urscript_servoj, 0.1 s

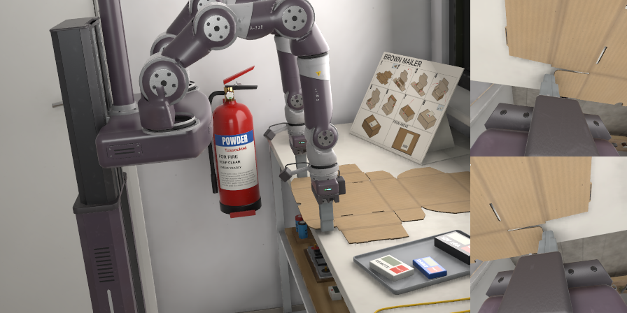R joints 0 50 26 101 -7 3 7, 395 -191 19, 0 -1 -100, 0 -100 1, 0. L joints 0 45 36 94 -4 4 4, 394 189 19, 0 1 -100, 0 -100 -1, 0. Torso joints 784. Base. Camera 160 -1659 676, 2 95 -30, 99 -6 -10
servoj([0.0032, 0.8800, 0.4529, 1.7601, -0.1239, 0.0459, 0.1251]) # right
rq_move(255) # right
servoj([-0.0012, 0.7803, 0.6323, 1.6479, -0.0660, 0.0755, 0.0718]) # left
rq_move(255) # left
set_torso([0.784])
set_base([0.000, 0.000, 0.0000])

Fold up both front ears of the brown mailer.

servoj([-0.0181, 0.8520, 0.4127, 1.8170, -0.0410, 0.0558, 0.0635]) # right
rq_move(254) # right
servoj([-0.0232, 0.7382, 0.6166, 1.6895, 0.0108, 0.0897, 0.0160]) # left
rq_move(254) # left
set_base([0.000, 0.000, -0.0001])
